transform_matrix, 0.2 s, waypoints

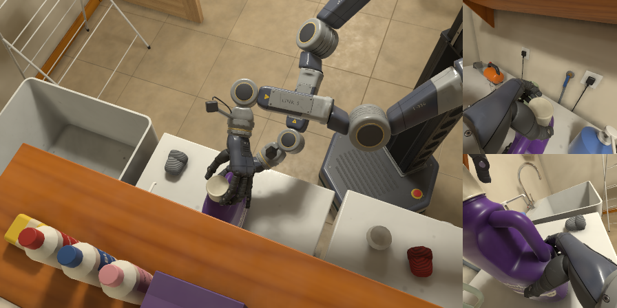R 707 111 90, 62 62 -48, 71 -70 1, 81, tips 14 -6 124, 21 90 126, 4 90 126, -12 89 122, -28 89 109. L 732 142 278, 74 22 -63, 15 -98 -16, 68, tips 15 -5 124, 21 -88 125, 4 -88 125, -13 -88 121, -27 -89 109. Camera 733 517 1214, -6 -43 -90, -92 37 -11
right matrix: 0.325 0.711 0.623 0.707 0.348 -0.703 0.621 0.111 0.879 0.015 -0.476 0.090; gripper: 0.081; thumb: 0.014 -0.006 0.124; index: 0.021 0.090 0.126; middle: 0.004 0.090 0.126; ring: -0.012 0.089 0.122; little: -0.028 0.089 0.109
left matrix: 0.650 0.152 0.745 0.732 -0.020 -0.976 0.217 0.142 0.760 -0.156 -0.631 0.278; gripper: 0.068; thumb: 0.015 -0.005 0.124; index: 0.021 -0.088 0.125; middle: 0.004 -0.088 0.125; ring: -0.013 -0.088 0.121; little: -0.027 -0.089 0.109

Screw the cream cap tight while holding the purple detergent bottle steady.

right matrix: 0.334 0.708 0.622 0.708 0.345 -0.706 0.619 0.110 0.877 0.008 -0.480 0.090; gripper: 0.067; thumb: 0.016 0.021 0.127; index: 0.020 0.070 0.125; middle: 0.005 0.080 0.125; ring: -0.013 0.083 0.121; little: -0.028 0.090 0.109
left matrix: 0.652 0.150 0.743 0.731 -0.022 -0.976 0.216 0.142 0.758 -0.157 -0.634 0.277; gripper: 0.067; thumb: 0.015 -0.006 0.124; little: -0.027 -0.090 0.109
